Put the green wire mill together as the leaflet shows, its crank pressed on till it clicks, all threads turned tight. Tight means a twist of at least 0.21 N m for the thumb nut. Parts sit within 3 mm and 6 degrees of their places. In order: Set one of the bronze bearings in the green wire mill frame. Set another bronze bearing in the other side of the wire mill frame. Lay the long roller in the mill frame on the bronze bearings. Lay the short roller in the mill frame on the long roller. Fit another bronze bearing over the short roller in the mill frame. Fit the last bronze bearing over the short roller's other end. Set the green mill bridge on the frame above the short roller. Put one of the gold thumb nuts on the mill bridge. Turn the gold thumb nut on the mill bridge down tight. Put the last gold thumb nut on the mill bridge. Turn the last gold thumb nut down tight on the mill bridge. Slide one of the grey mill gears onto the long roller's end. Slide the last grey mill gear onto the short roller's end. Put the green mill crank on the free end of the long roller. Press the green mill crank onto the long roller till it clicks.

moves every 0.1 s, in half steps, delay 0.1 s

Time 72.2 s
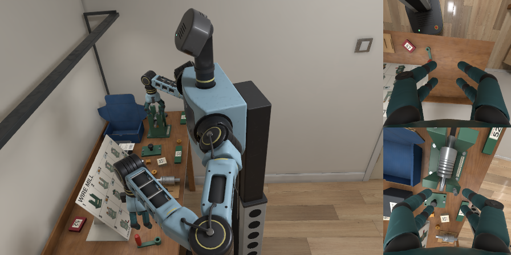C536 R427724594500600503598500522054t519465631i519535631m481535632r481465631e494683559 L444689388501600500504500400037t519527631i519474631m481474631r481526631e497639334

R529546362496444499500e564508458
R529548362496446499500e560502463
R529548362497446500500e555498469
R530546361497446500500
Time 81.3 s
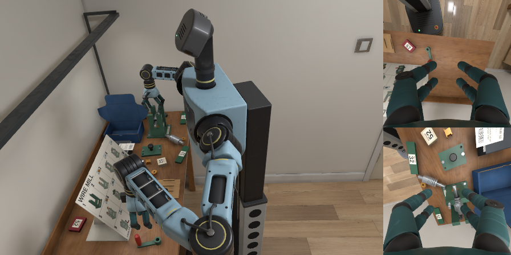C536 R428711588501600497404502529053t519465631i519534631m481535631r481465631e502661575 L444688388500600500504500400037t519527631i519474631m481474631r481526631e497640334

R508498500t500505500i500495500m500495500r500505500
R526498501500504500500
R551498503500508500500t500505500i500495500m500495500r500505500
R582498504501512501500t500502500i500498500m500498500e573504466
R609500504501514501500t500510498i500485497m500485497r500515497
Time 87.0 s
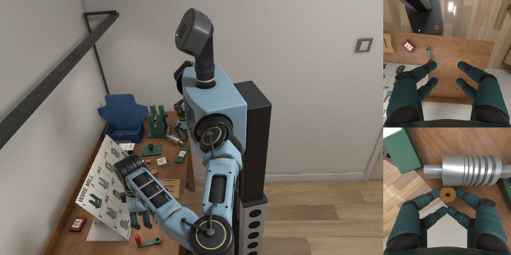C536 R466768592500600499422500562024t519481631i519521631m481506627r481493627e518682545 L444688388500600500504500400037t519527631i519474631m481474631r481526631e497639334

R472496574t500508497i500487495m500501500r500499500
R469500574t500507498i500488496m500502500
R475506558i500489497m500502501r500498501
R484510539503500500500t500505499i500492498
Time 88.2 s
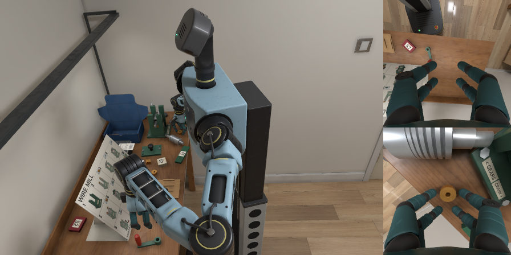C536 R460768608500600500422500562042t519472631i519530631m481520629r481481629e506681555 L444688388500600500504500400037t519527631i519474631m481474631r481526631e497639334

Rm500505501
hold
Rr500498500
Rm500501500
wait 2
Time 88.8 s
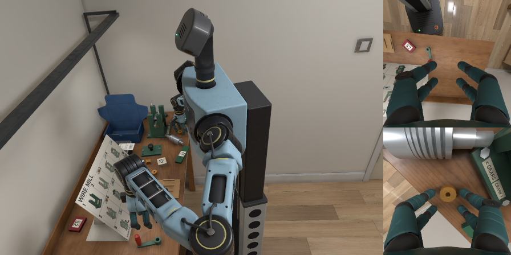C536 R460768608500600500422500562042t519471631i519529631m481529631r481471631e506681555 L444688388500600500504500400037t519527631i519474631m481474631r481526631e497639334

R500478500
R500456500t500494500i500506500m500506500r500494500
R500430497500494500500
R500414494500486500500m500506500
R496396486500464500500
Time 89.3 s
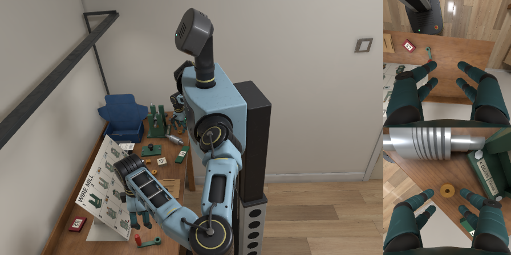C536 R460761608500600500421500561051t519466631i519533631m481533631r481467631e511679556 L444688388500600500504500400037t519527631i519474631m481474631r481526631e497639334

R493378481499444501500
R491366474497428500500
R490362467499420499500e539462511
R485374454499416499500e529474504
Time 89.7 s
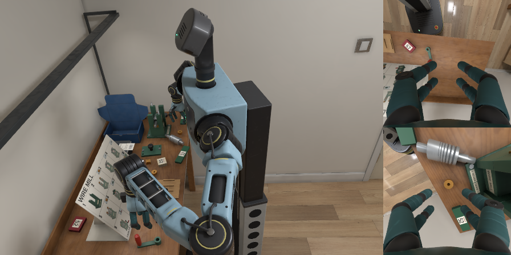C536 R459744605499600500408499539053t519465631i519535631m481535631r481465631e517673557 L444688388500600500504500400037t519527631i519474631m481474631r481526631e497639334

R480398442499414499500e518494492
R476458431499414499500e512500489
R475520426499414499500e507504490
R478582437497414500500
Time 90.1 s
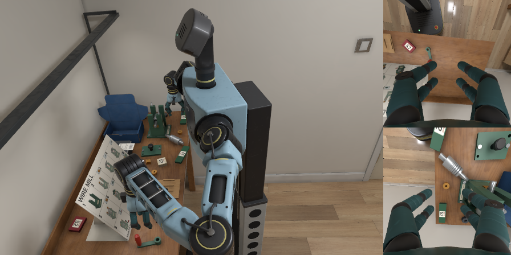C536 R456726597500600501400500491053t519465631i519535631m481535631r481465631e522670557 L444688388500600500504500400037t519527631i519474631m481474631r481526631e497639334

R483616453497416500500
R490630467497420500500
R493624472499426501500
R496600478500440500500
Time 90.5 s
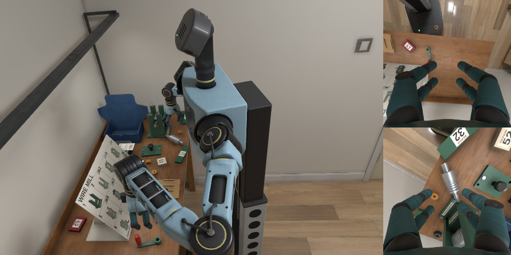C536 R452742588500600499416500445053t519465631i519535631m481535631r481465631e520671557 L444688388500600500504500400037t519527631i519474631m481474631r481526631e497639334

R496572483501456501500
R498540490501476501500
hold
hold
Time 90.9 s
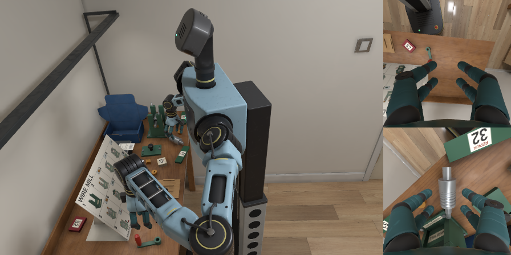C536 R451757584500600500436500423053t519465631i519535631m481535631r481465631e517673558 L444688388500600500504500400037t519527631i519474631m481474631r481526631e497639334

R503500500
hold
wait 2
R500514500
R500528500500498500500
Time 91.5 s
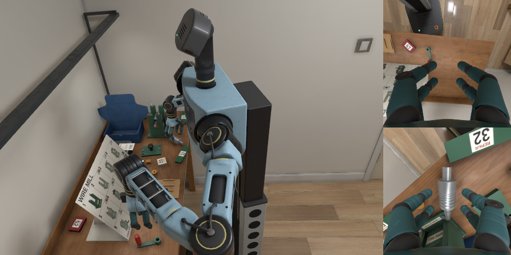C536 R451757584500600500437500423053t519465631i519535631m481535631r481465631e517673558 L444688388500600500504500400037t519527631i519474631m481474631r481526631e497639334

R501538501
R501540501
R503536500
R501532499
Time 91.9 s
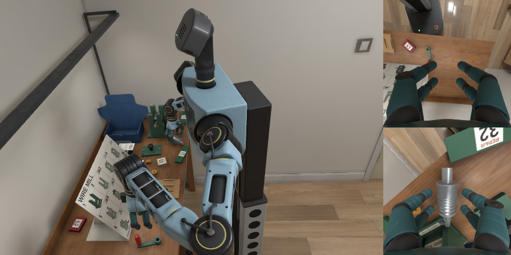C536 R451764585500600500437500422053t519465631i519535631m481535631r481465631e515675558 L444688388500600500504500400037t519527631i519474631m481474631r481526631e497639334

R501520499
hold
hold
Rt500506500i500494500m500494500r500506500
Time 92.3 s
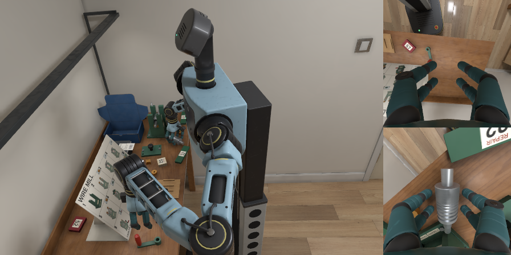C536 R451767585500600500437500422053t519465631i519535631m481535631r481465631e513676557 L444688388500600500504500400037t519527631i519474631m481474631r481526631e497639334

Rt500503500i500495500m500495500r500504500
Rt500513498i500480496m500480496r500520496
Rt500505500i500495500m500495500r500505500
Rt500504500i500501500m500501500r500500501
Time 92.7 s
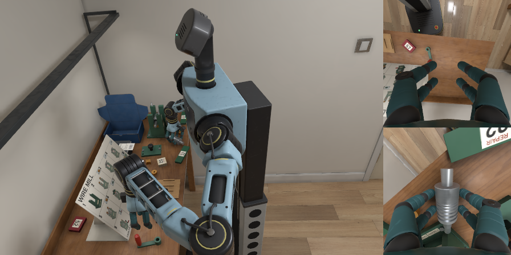C536 R451767584500600500437500422039t519472630i519527631m481527631r481472631e513676557 L444688388500600500504500400037t519527631i519474631m481474631r481526631e497639334

Rt500510498i500484496m500484496r500517496
Rt500522493i500465486m500465486r500535486
Rt500530487i500453474m500453474r500545474
hold
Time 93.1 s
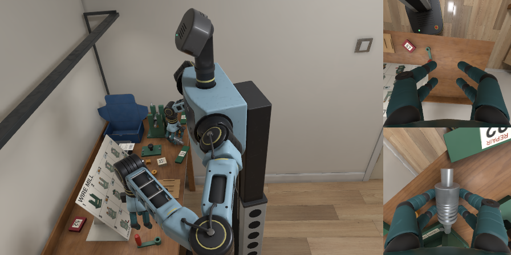C536 R451767584500600500437500422036t519474630i519526631m481526631r481474631e513676557 L444688388500600500504500400037t519527631i519474631m481474631r481526631e497639334

Rm500456475r500544475
Rt500528488
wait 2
R505482497
R508462494
R515438489
R520418483500504500500
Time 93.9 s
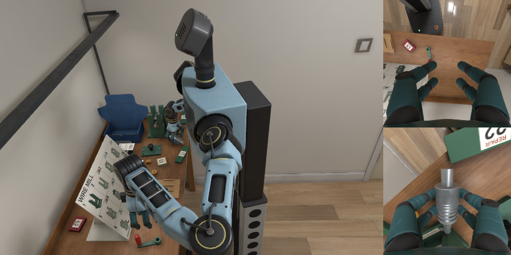C536 R452766584500600500437500422036t519474630i519526631m481526631r481474631e515675557 L444688388501600500504500400037t519527631i519474631m481474631r481526631e497639334

R520408483500520500500
R513392488500540500500e538494470
R504392498501562501500e523520456
R496398507501578501500
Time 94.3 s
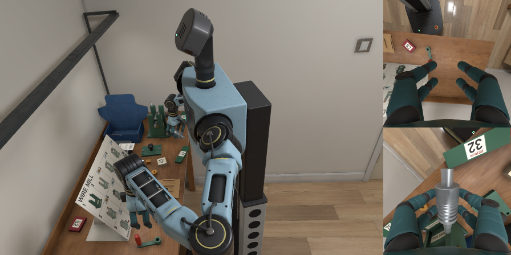C536 R454752582500600499430500428036t519474630i519526631m481526631r481474631e522671556 L444688388500600500504500400037t519527631i519474631m481474631r481526631e497639334

R492406512500588500500
R488406513500594500500
R487406512500596500500e480518495
R487406512500596500500e476518500
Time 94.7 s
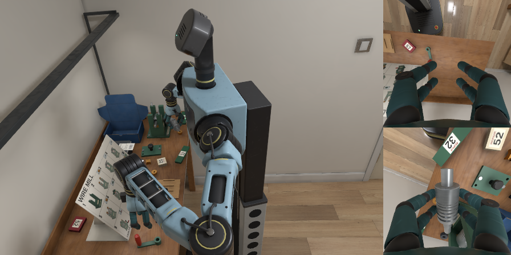C536 R453736584500600500405500468036t519474630i519526631m481526631r481474631e522676550 L444688388501600500504500400037t519527631i519474631m481474631r481526631e497640334

R488404511500594500500e472516504
R488404513500594500500e477502520
R488404513501594501500e487480539
R488406513501594501500e495460554
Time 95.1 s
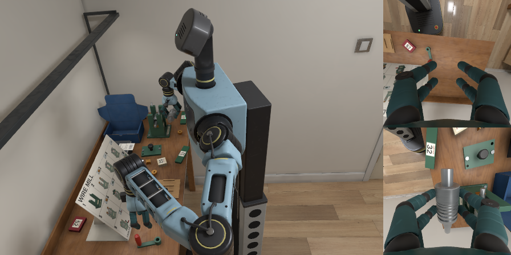C536 R451719586500600499405500530036t519474630i519526631m481526631r481474631e518677553 L444688388500600500504500400037t519527631i519474631m481474631r481526631e497639334

R489404512501594501500e498450560
R488404511500594500500e490454556
R488404511500594500500e487452553
R487406512500594500500e486450552
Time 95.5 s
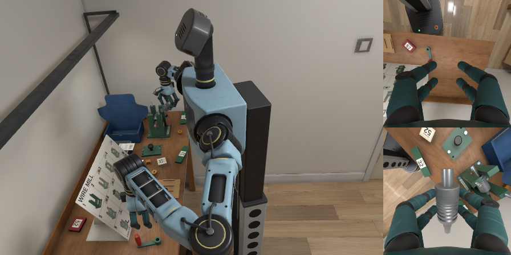C536 R449706588500600500429500571036t519474630i519526631m481526631r481474631e517671560 L444688388501600500504500400037t519527631i519474631m481474631r481526631e497640334

R484412515501594499500e479458548
R479422521501594499500e474460547
R467444534500594500500e459470543
R454466545501592501500e448478540
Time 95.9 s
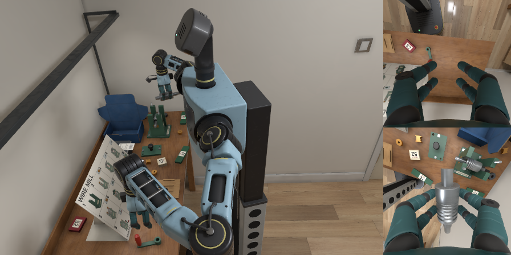C536 R446692591500600500476500597036t519474630i519526631m481526631r481474631e513664568 L444688388500600500504500400037t519527631i519474631m481474631r481526631e497639334

R445484555501592501500e438484536
R442496558503594500500e444472536
R448514553503594500500e453476528
R459534543503594500500e463488518
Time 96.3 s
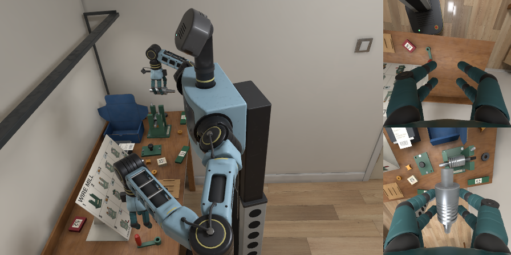C536 R436689601500600500537500593036t519474630i519526631m481526631r481474631e502659576 L444688388500600500504500400037t519527631i519474631m481474631r481526631e497639334

R468554533501594501500e468506506
R473566530501594501500e472516499
R475572526501594501500e471520496
R475574526503594500500e469520496
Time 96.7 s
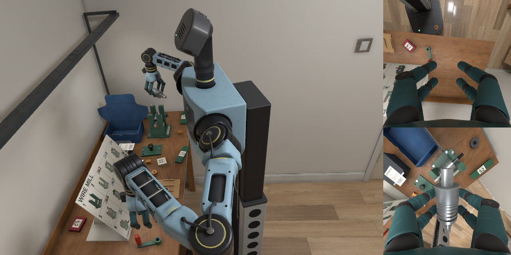C536 R430697607501600500576500566036t519474630i519526631m481526631r481474631e498659577 L444688388500600500504500400037t519527631i519474631m481474631r481526631e497639334

R475576526503592500500e467522495
R476574524501588501500
R483568519501570501500
R489560512501548501500
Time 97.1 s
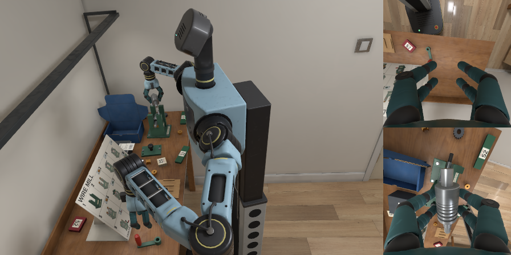C536 R425711612501600500598499517036t519474630i519526631m481526631r481474631e492663576 L444688388500600500504500400037t519527631i519474631m481474631r481526631e497640334

R497552503501524501500
R501542499501510501500
R504524496
R503508497
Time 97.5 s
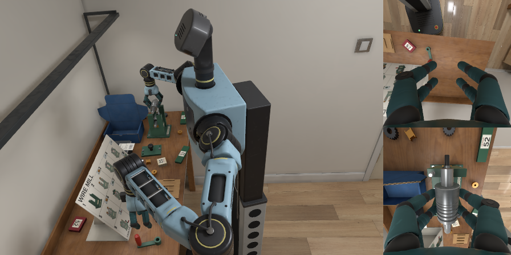C536 R423722614501600500600499496036t519474630i519526631m481526631r481474631e489666575 L444688388500600500504500400037t519527631i519474631m481474631r481526631e497639334

hold
hold
hold
hold
hold
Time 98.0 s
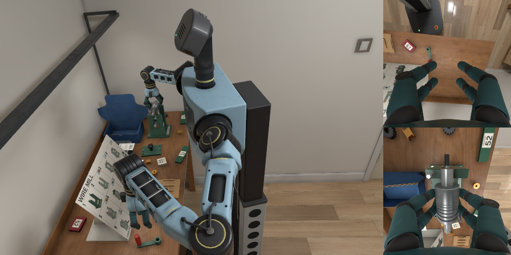C536 R423724614501600500600499496036t519474630i519526631m481526631r481474631e489667574 L444688388501600500504500400037t519527631i519474631m481474631r481526631e497640334

R504490496
R505488494
hold
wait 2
R503504497
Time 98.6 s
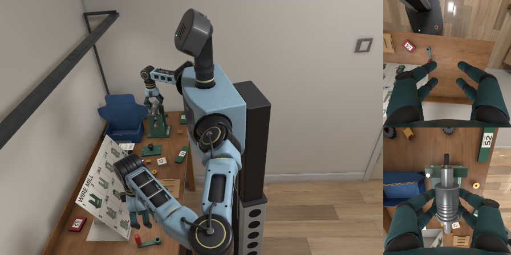C536 R424723614501600500600499496036t519474630i519526631m481526631r481474631e490667574 L444688388501600500504500400037t519527631i519474631m481474631r481526631e497640334

R503518500501500501500
R503530500
R503532500
R503532497
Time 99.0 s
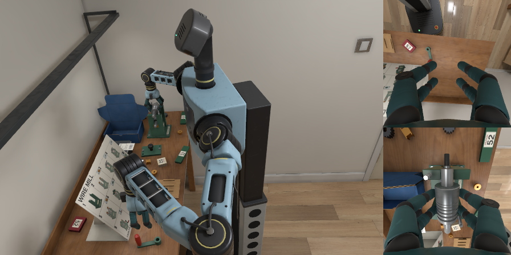C536 R424728614500600501600500496036t519474630i519526631m481526631r481474631e489668573 L444688388501600500504500400037t519527631i519474631m481474631r481526631e497640334

R503530497
R504526496
R505516497
R504506498
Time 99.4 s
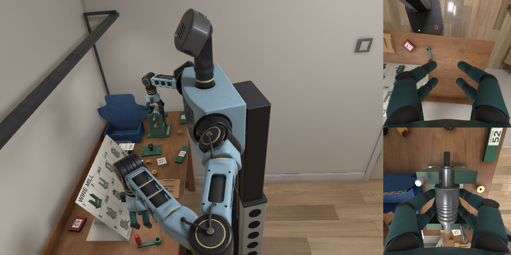C536 R423735614500600501600500496036t519474630i519526631m481526631r481474631e488670572 L444688388501600500504500400037t519527631i519474631m481474631r481526631e497640334

hold
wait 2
R504492498
R503492500
hold
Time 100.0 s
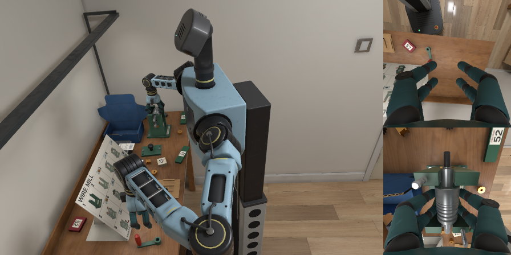C536 R423735614500600501600500496036t519474630i519526631m481526631r481474631e488670572 L444688388501600500504500400037t519527631i519474631m481474631r481526631e497640334

hold
R504492498
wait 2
R504496498t500514496i500475491m500475491r500525491
Rt500501500i500501500m500501500r500501500
Rt500498500i500502500m500502500r500498500
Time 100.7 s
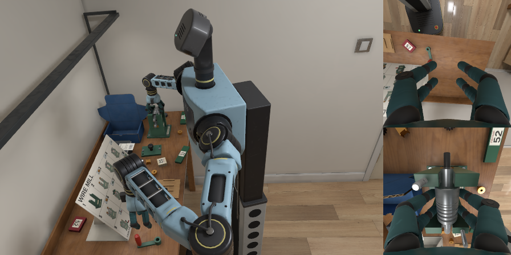C536 R423735614500600501600500496036t519474630i519527631m481526631r481474631e488670572 L444688388501600500504500400037t519527631i519474631m481474631r481526631e497640334

Rt500496500i500504500m500504500r500496500
Rt500493500i500507500m500507500r500492500
Rt500492500i500507500m500507500r500492500
Rt500495501i500505500r500494500
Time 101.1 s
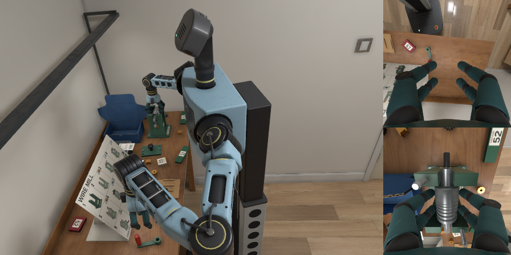C536 R424735614500600501600500496048t519468630i519532631m481532631r481468631e487670572 L444688388500600500504500400037t519527631i519474631m481474631r481526631e497640334

Rr500498500
Rm500501500
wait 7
R503500500
hold
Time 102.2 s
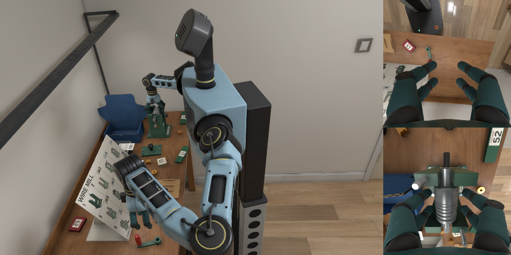C536 R424735614500600501600500496055t519464631i519535631m481535631r481464631e487670572 L444688388500600500504500400037t519527631i519474631m481474631r481526631e497640334

hold
hold
R501476499
R501452499
R501420496500498500500
